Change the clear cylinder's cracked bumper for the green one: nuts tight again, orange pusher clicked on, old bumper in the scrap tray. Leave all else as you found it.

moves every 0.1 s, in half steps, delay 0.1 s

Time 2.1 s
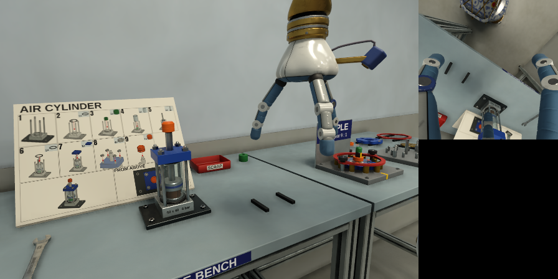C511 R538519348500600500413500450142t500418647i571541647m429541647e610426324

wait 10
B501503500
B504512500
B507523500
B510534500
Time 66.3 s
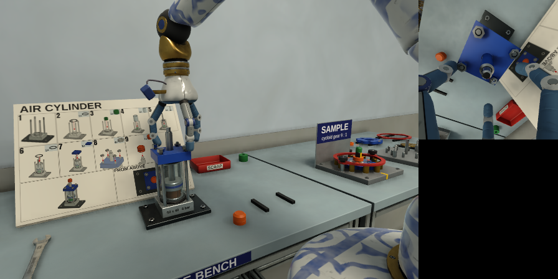C511 R482527389500600500458500591099t500439646i548528647m451528647e542439339

R492500521t500506500
R485500519t500507500
R477500508t500508500
R475500494t500505500
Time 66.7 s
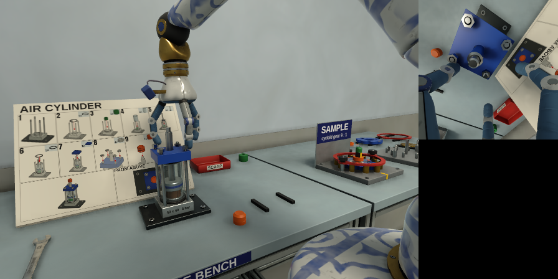C511 R481527393500600500458500591095t500445646i548528647m451528647e540441342

R479498485
R489498480t500499500
R498500479t500497500
R507500480t500495501
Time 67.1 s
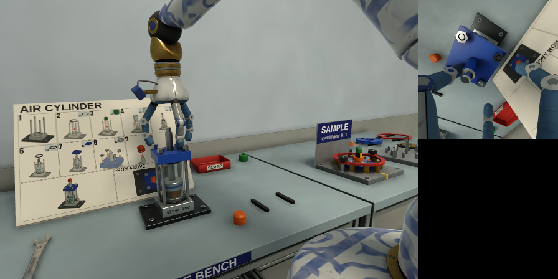C511 R477527390500600500458500591092t500449646i548528647m451528647e538441342

R514500483t500493501
R521500488t500494500
R526500491t500495500
R521498495
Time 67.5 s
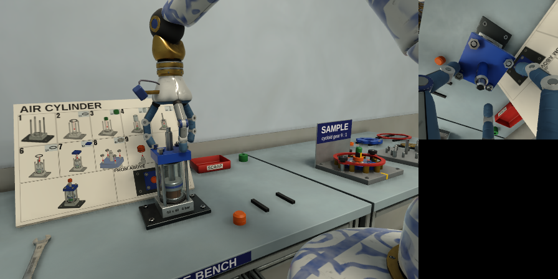C511 R480527387500600500458500591097t500442647i548528647m451528647e540439339

Rt500501500
R503500500t500503500
hold
hold
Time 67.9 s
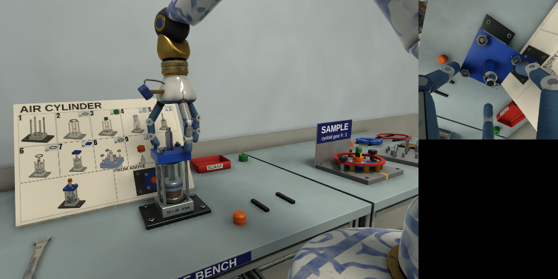C511 R482527386500600500458500591096t500443647i548528647m451528647e542438338

hold
R500492500
R498484503
R492482514
R487484530
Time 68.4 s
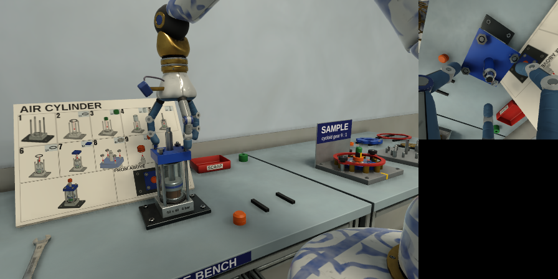C511 R481525388500600500458500591096t500444647i548528647m451528647e541438338

R478492546
R475498553
R480506542
R489510526
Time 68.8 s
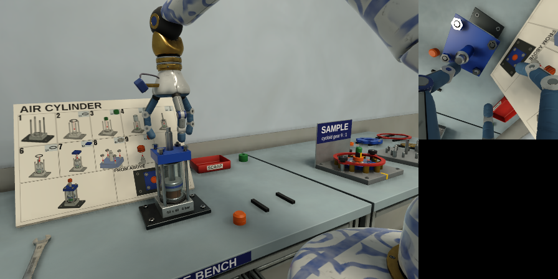C511 R477524396500600500458500591096t500444647i548528647m451528647e538443344

R494514515
R495516514
R502512514
R508504513
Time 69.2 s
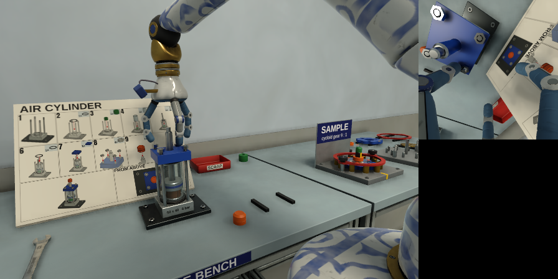C511 R475527400500600500458500591096t500443647i548528647m451528647e535446347

R509502516
R502500518t500502500
R495500521
R489500519t500503500
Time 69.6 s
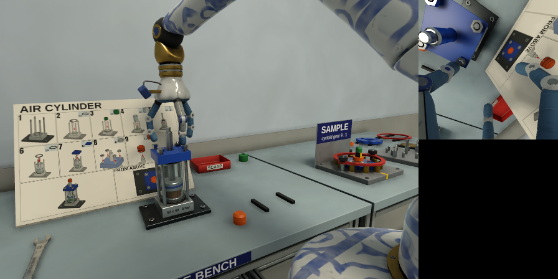C511 R477527403500600500458500591097t500443647i548528647m451528647e535447349

R480500511
R477500501t500502500
R475500490
R481502482
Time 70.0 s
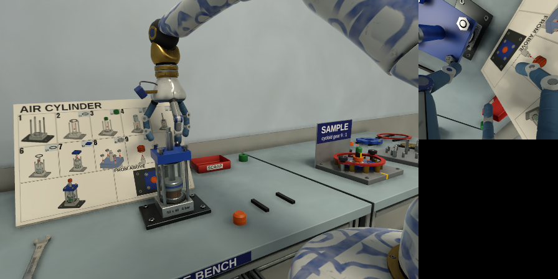C511 R473527405500600500458500591095t500445647i548528647m451528647e533451351

R493500478t500499500
R503500478t500497500
R509500480t500494500
R516500484t500490500
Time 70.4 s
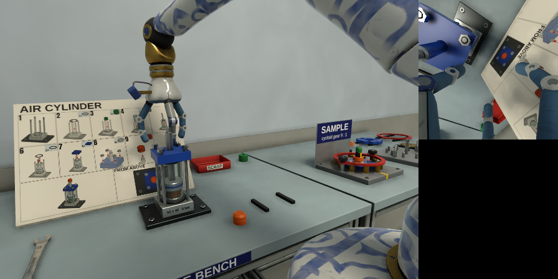C511 R471527401500600500458500591090t500452646i548528647m451528647e532449349

R522500493t500489500
R524500500t500490500
R521502508
R515500513t500499500
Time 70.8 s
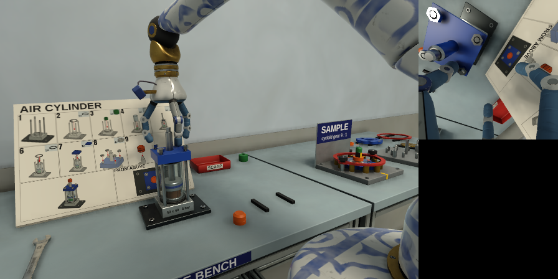C511 R475527400500600500458500591098t500440647i548528647m451528647e534447347

R509498516t500503500
R503500519t500505500
R496500519
R489500519t500504500
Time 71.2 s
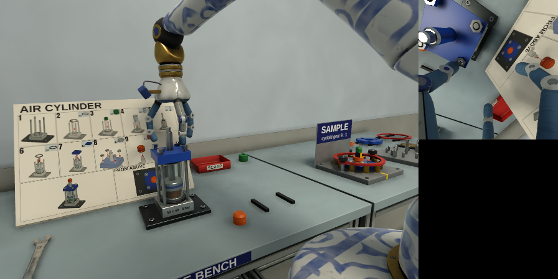C511 R477527403500600500458500591098t500441646i548528647m451528647e535447349

R480500511t500504500
R476502503t500503500
R478500490
R485500482t500499500
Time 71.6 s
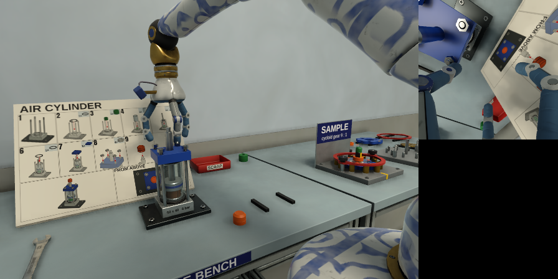C511 R473527405500600500458500591095t500445646i548528647m451528647e532451351

R495500479
R502500480
R508500479t500493501
R515500481t500490501
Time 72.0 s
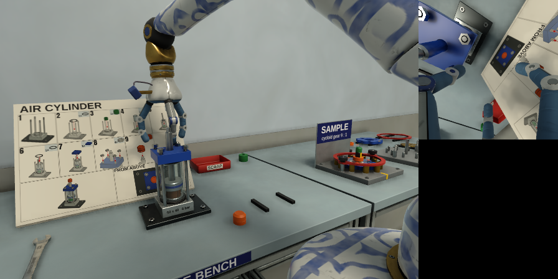C511 R472527401500600500458500591090t500452646i548528647m451528647e532449349

R521502490t500487501
R524500500t500488500
R523502509t500493499
R515500513t500498499
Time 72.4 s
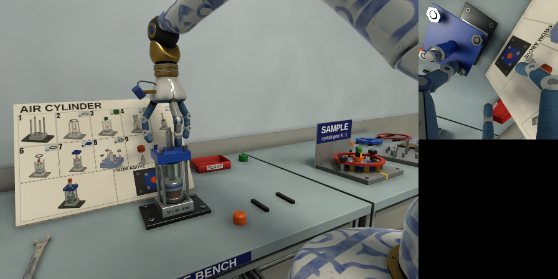C511 R475527400500600500458500591099t500439647i548528647m451528647e534447347

R509500516t500504500
R502500518t500506500
R496500519
R489500519t500505500
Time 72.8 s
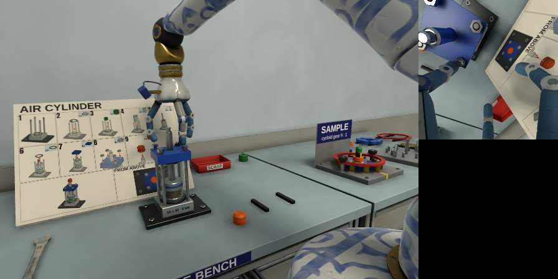C511 R477527403500600500458500591098t500441646i548528647m451528647e535447348

R481500513
R476502503
R475500490t500504501
R480500479e500496497
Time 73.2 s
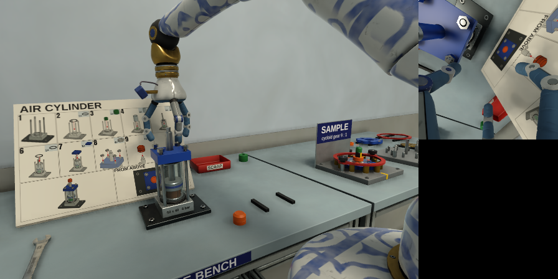C511 R473527405500600500458500591095t500445646i548528647m451528647e532451351

R493500478t500499500
R502500480
R509500480t500494500
R515500481t500491500
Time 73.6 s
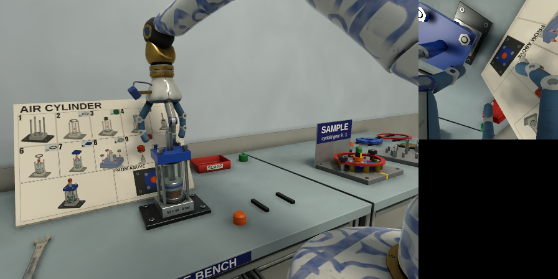C511 R471527401500600500458500591090t500453646i548528647m451528647e533449349

R524500487t500488500
R529500493t500487500
R524502497t500489500
Rt500498500
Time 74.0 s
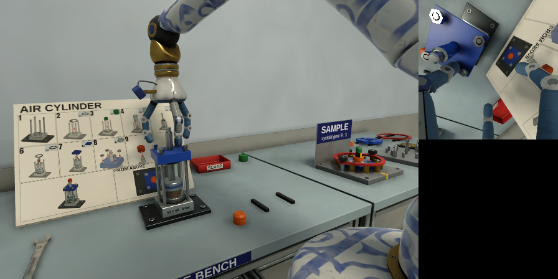C511 R476527399500600500459500591098t500441646i548528647m451528647e535446347

Rt500503500
R500500500t500505500
R500500503
R501500508
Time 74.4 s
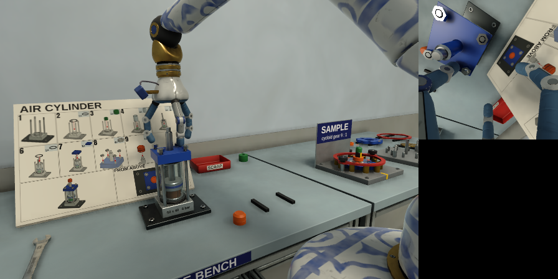C511 R476527399500600500458500591096t500443646i548528647m451528647e536446347

R504500515t500501500
R503500519
R500498522
R495500521t500504501
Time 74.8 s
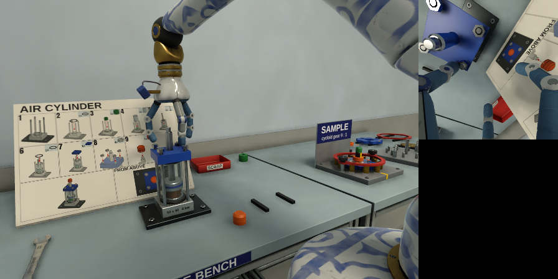C511 R477527402500600500458500591098t500441646i548528647m451528647e536447349

R489502519
R479502512t500505501
R473502503t500506500
R474502489t500504500
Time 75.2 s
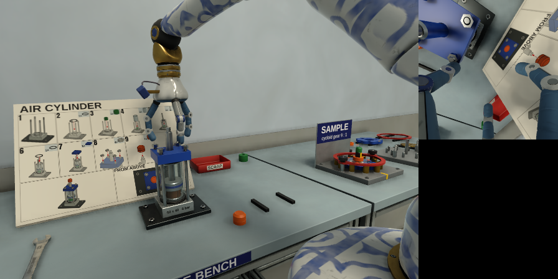C511 R475527406501600500457500590095t500444647i548528647m451528647e534450351

R482500480
R495498479t500498500
R502500480
R509500480t500493500
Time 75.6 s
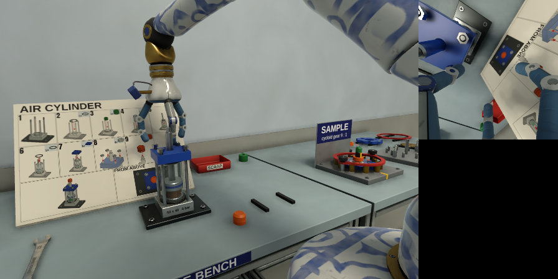C511 R471527402500600500458500591091t500451647i548528647m451528647e532450350

R516500484t500491500
R520500492t500490500
R524500500t500490499
R521502508t500494499
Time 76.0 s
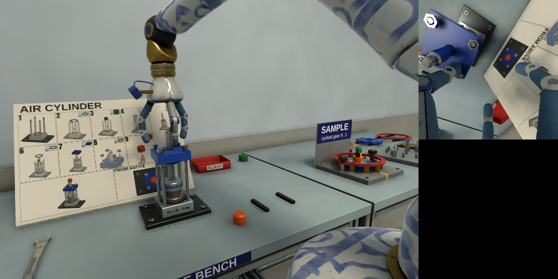C511 R473527399500600500459500591097t500442647i548528647m451528647e534447348

R515500513
R509500516t500503500
R505500518t500505501
R496500519t500506501
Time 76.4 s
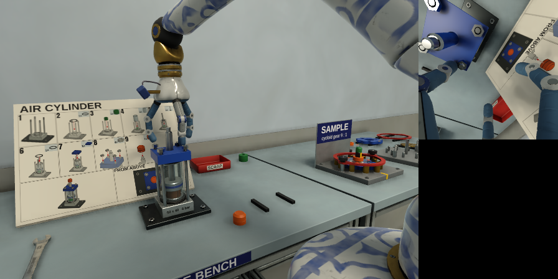C511 R477527402500600500458500591099t500439646i548528647m451528647e536447348

R489500519t500506501
R479500512t500506500
R474500502
R474500489t500503500
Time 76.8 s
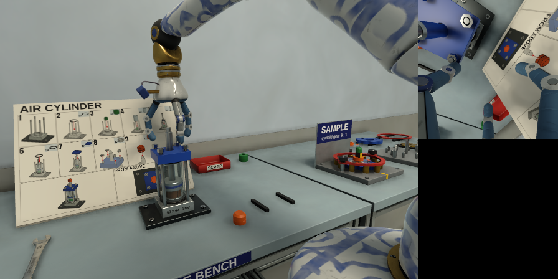C511 R475527405500600500458500591095t500446647i548528647m451528647e534450351

R483500483t500499500
R495500479t500498500
R500500478t500496500
R508500479t500493500
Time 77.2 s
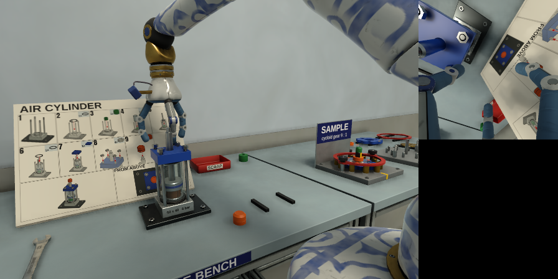C511 R471527402500600500458500591091t500451646i548528647m451528647e532450350

R515502481t500490500
R523500492t500490500
R524500500t500491500
R520500509t500495500
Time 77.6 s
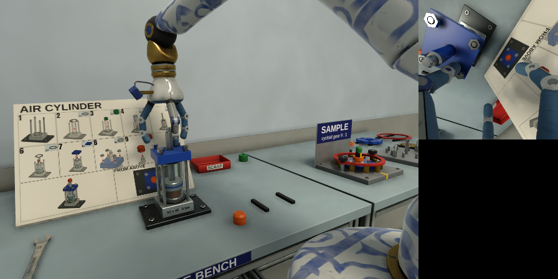C511 R474527399500600500458500591097t500441646i548528647m451528647e534447348

R514500512t500499500
R509498516t500503500
R503498519t500505500
R495500521
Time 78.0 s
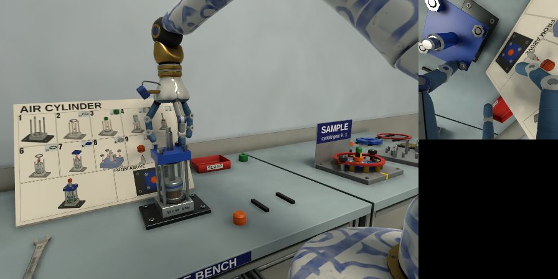C511 R477527402500600500458500591099t500439646i548528647m451528647e535447349

R489502519t500506501
R480500511t500506501
R473500501t500506500
R474500489t500503500
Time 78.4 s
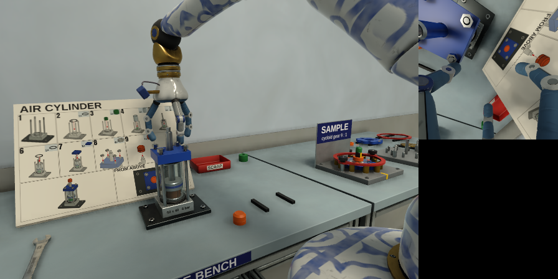C511 R475527406500600500458500591095t500445647i548528647m451528647e534450351

R481500482
R493500478t500498500
R502500477t500496500
R509500480t500493500
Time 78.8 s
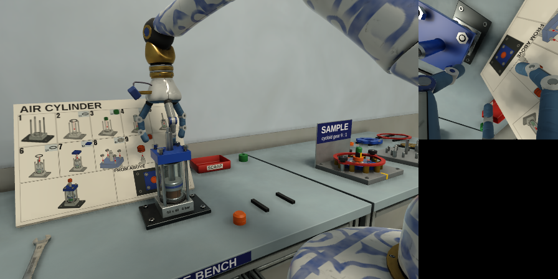C511 R471527402500600500458500591091t500451647i548528647m451528647e532450350

R517500483t500490500
R524498490t500491500
R526498494
R518500498t500497500
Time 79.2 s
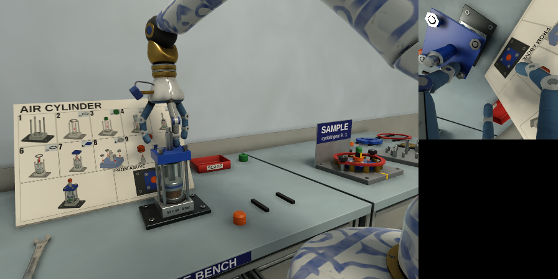C511 R474527399500600500458500591097t500441647i548528647m451528647e534447347

R506500499t500501500
Rt500503500
hold
R502500501t500503500
R504500508
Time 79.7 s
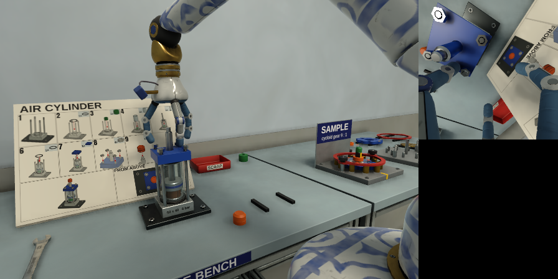C511 R476527399500600500458500591096t500443647i548528647m451528647e536445347

R507498517t500501500
R507498522
R501500523
R494500523t500503500
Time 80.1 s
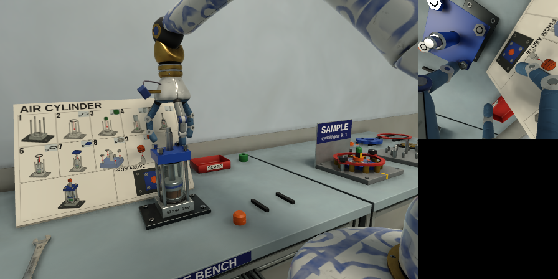C511 R477527402500600500458500591097t500441647i548528647m451528647e536446348

R487500518t500503500
R480500511t500504500
R474500502
R475500490t500502500
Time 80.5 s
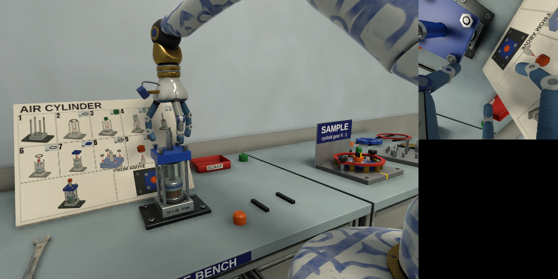C511 R475527406501600500458500591095t500444647i548528647m451528647e533450351

R480500479
R494500477t500499500
R502500477t500496500
R509500480t500493500
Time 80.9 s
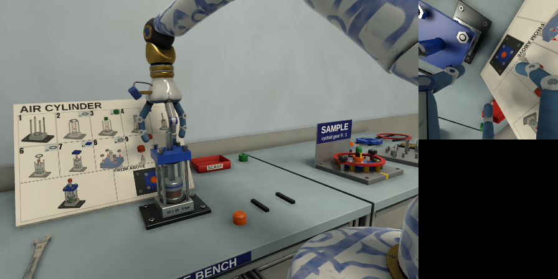C511 R471527402500600500458500591091t500452646i548528647m451528647e532450350

R514498483t500489500
R523498492t500488500
R526498501t500488500
R523500509
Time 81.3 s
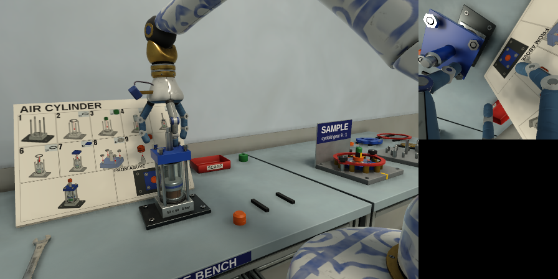C511 R474527399500600500459500591097t500442646i548528647m451528647e534447347

R515500513
R509500516t500503500
R505498518t500505500
R496500519t500505500
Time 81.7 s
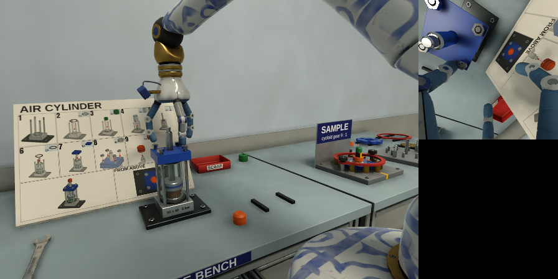C511 R477527402500600500458500591099t500439646i548528647m451528647e535446348

R489500519t500506500
R479500512t500505500
R474500502t500504500
R476500488
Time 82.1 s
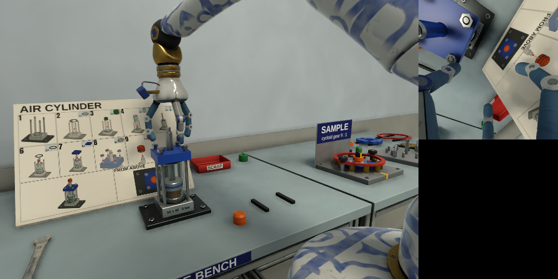C511 R475527406500600500458500591095t500444646i548528647m451528647e533450351

R482500480
R493500478t500498500
R502500480
R509498480t500493501
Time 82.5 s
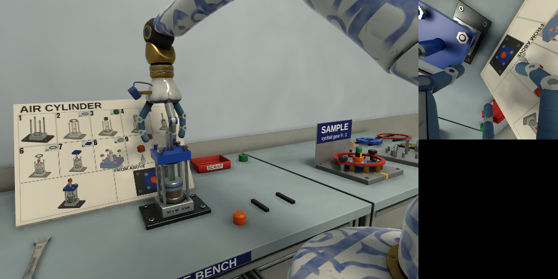C511 R471527402500600500458500591091t500451646i548528647m451528647e532450350

R517498483t500490501
R523500492t500489501
R526500501t500490500
R523500509t500495499
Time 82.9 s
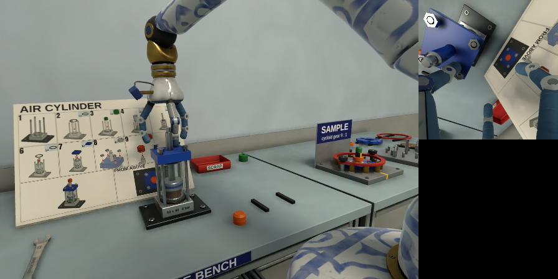C511 R474527399500600500459500591097t500442647i548528647m451528647e534447347

R514500512
R507498515t500502500
R503498519t500504500
R498500520t500505500
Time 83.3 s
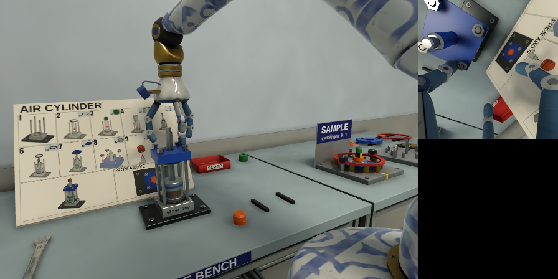C511 R477527402500600500458500591099t500439646i548528647m451528647e535446348

R489500519t500506500
R480500511t500506500
R476500503
R475500490
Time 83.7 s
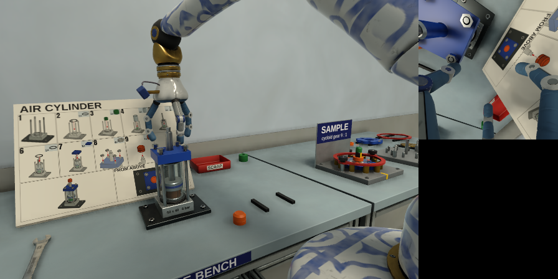C511 R474527406500600500457500591094t500446646i548528647m451528647e533450351

R479500481e498500496
R493500478t500499500
R503500478t500497500
R509500480t500493501
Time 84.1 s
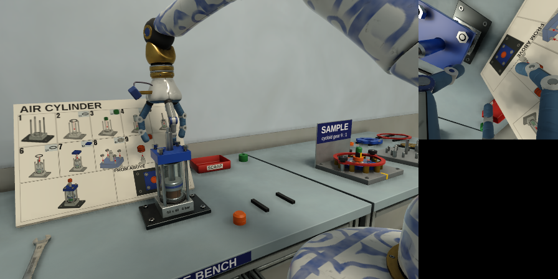C511 R471527402500600500458500591090t500453646i548528647m451528647e532449349

R515500481t500489501
R524500487t500488500
R529498493t500491499
R517498497
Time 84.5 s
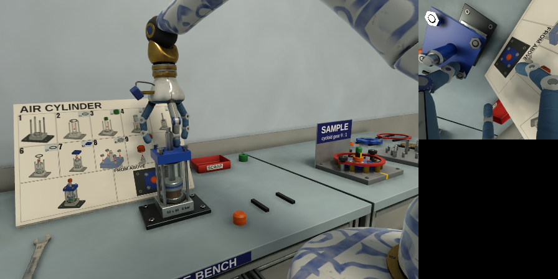C511 R474527399500600500458500591097t500441647i548528647m451528647e534447348

R506498499t500502500
R501500498t500504500
hold
R500498500t500502500
R501490498
